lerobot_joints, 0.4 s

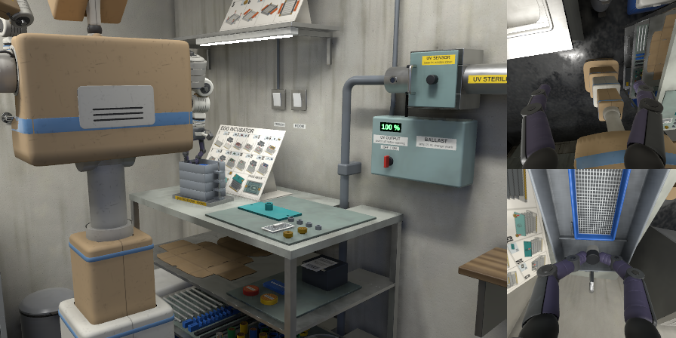R joints 106 6 123 92 58 4 70, 421 -491 146, 19 4 -98, -22 98 0, 14, tips 0 -14 144, 0 17 145. L joints 142 1 -129 82 -61 55 -103, 431 124 398, 1 0 -100, -1 -100 0, 126, tips 0 75 146, 0 -74 147. Torso joints 636. Base. Camera -1263 429 458, 80 -58 -18, -59 -81 -1
{"right_j1.pos": 106.3, "right_j2.pos": 5.8, "right_j3.pos": 123.3, "right_j4.pos": 91.6, "right_j5.pos": 58.3, "right_j6.pos": 3.7, "right_j7.pos": 70.4, "right_grip.pos": 11, "right_thumb_x.pos": 0.0, "right_thumb_y.pos": -13.6, "right_thumb_z.pos": 144.3, "right_index_x.pos": 0.0, "right_index_y.pos": 17.0, "right_index_z.pos": 144.9, "left_j1.pos": 141.8, "left_j2.pos": 0.9, "left_j3.pos": -128.7, "left_j4.pos": 81.6, "left_j5.pos": -61.2, "left_j6.pos": 54.9, "left_j7.pos": -103.2, "left_grip.pos": 100, "left_thumb_x.pos": 0.0, "left_thumb_y.pos": 74.5, "left_thumb_z.pos": 146.0, "left_index_x.pos": 0.0, "left_index_y.pos": -74.1, "left_index_z.pos": 146.5, "t1.pos": 635.7, "forward.pos": 0.0, "left.pos": 0.0, "turn_left.pos": 0.0}

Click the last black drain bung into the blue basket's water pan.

{"right_j1.pos": 106.3, "right_j2.pos": 5.7, "right_j3.pos": 123.3, "right_j4.pos": 91.8, "right_j5.pos": 58.3, "right_j6.pos": 3.7, "right_j7.pos": 70.2, "right_grip.pos": 17, "right_thumb_x.pos": 0.0, "right_thumb_y.pos": -17.8, "right_thumb_z.pos": 144.6, "right_index_x.pos": 0.0, "right_index_y.pos": 20.3, "right_index_z.pos": 145.2, "left_j1.pos": 141.7, "left_j2.pos": 0.9, "left_j3.pos": -128.6, "left_j4.pos": 81.7, "left_j5.pos": -61.2, "left_j6.pos": 54.9, "left_j7.pos": -103.2, "left_grip.pos": 100, "left_thumb_x.pos": 0.0, "left_thumb_y.pos": 74.5, "left_thumb_z.pos": 146.0, "left_index_x.pos": 0.0, "left_index_y.pos": -74.1, "left_index_z.pos": 146.5, "t1.pos": 635.9, "forward.pos": 0.1, "left.pos": 0.0, "turn_left.pos": 0.0}
